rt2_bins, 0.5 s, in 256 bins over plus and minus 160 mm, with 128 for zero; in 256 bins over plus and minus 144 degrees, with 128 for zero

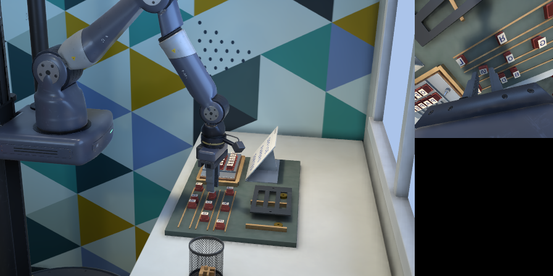R 505 -31 57, 0 0 -100, -20 -98 0, 25. Base. Camera 736 -1554 785, -15 92 -36, 99 17 2

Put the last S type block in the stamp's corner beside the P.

0 128 128 114 128 128 128 196 128 128 128
